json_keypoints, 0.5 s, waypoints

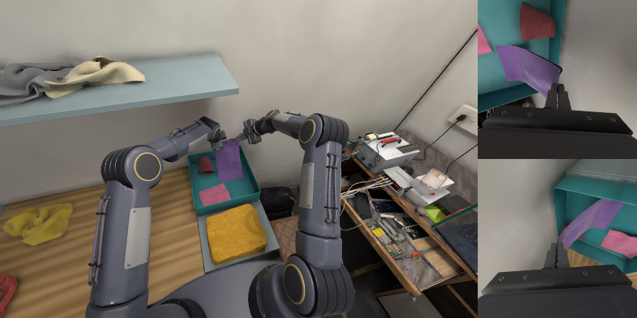R 697 -209 997, 44 59 -68, -84 0 -55, 2. L 693 -111 1002, 53 -23 -82, 84 1 54, 2. Base. Camera 50 -24 1572, 65 -19 -73, -28 -96 0
{"right": {"points": [644.1, -278.9, 1078.1, 706.5, -208.6, 1002.8, 688.1, -208.6, 990.7]}, "left": {"points": [629.0, -82.8, 1099.8, 701.9, -110.9, 1008.0, 683.1, -111.1, 995.8]}, "base": [0.0, 0.0, 0.000]}

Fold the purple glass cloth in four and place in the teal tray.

{"right": {"points": [657.5, -276.4, 1039.3, 718.4, -209.2, 960.1, 701.5, -209.3, 949.5]}, "left": {"points": [645.3, -83.5, 1059.2, 715.1, -111.0, 965.1, 698.1, -111.1, 954.6]}, "base": [-0.1, 0.0, 0.000]}
